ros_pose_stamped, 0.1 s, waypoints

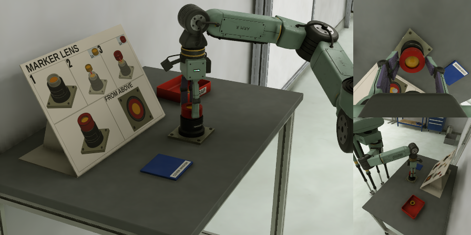R 700 0 86, 0 0 -100, -73 69 0, 65. Camera -95 1256 727, 51 -76 -41, -83 -56 0
pose: {position: {x: 0.6998, y: -0.0002, z: 0.0859}, orientation: {x: -0.396, y: 0.918, z: -0.001, w: 0.001}}
gripper: {position: 0.0653}

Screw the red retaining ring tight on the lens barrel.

pose: {position: {x: 0.7002, y: -0.0006, z: 0.0852}, orientation: {x: -0.681, y: 0.733, z: 0.000, w: 0.002}}
